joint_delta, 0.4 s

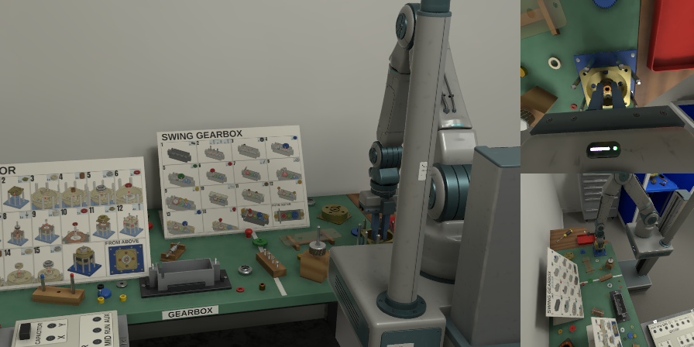R joints 1 38 2 130 -6 13 3, 434 6 70, 0 0 -100, 6 -100 0, 14. Torso joints 598. Base. Camera -1068 590 846, 92 -16 -36, -16 -99 2

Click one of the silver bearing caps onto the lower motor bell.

R500500500500500500501515 B500500500
